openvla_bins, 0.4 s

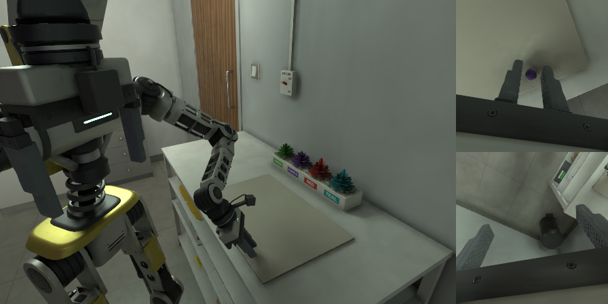R -146 25 282, 5 91 41, 38 -40 83, 110. L 69 278 709, 58 76 28, -11 42 -90, 26. Base. Camera 583, -5 -91 -41

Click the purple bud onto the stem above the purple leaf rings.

128 128 128 128 128 128 255 128 129 128 128 128 128 0 128 128 128
